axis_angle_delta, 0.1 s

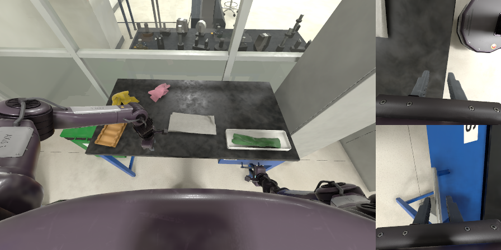R 372 -408 704, 67 1 -74, 74 -3 67, 30. L 446 194 892, 0 0 -100, -100 3 0, 36. Base. Head 0 58. Camera 124 -1 1622, 53 0 -85, 0 -100 0

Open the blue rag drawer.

right position: 0.3 0.0 -0.3; rotation: -0.90 0.33 -0.28 0.1
left position: 0.0 0.0 0.0
base: 0.0 0.0 0.0
